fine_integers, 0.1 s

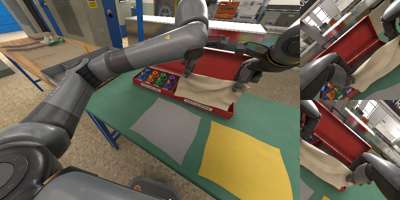R 495 -220 183, 0 0 -100, 96 -29 0, 0, tips 16 42 124, 24 56 125, 6 56 125, -14 43 57. L 548 -45 186, -1 -1 -100, -96 27 1, 0, tips 16 -36 124, 24 -51 125, 6 -51 125, -14 -43 57. Base. Head 14 46. Camera 128 20 418, 68 17 -72, 25 -97 0
49545,-22008,18337,25176,18768,-36,0,1612,4153,12422,2430,5618,12511,560,5622,12526,-1357,4303,5657,54829,-4550,18588,18846,-24963,-9,0,1643,-3589,12421,2381,-5101,12510,560,-5132,12461,-1357,-4304,5659,0,0,0,2490,7981

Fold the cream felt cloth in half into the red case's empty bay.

49002,-21847,17020,25191,18767,-42,0,1902,5979,11755,2319,4697,12180,560,4700,12045,-1334,4229,5700,54383,-4366,17271,18840,-24969,-17,0,1848,-5506,11726,2292,-4129,12141,560,-4320,12015,-1334,-4229,5702,-11,0,6,2494,7978
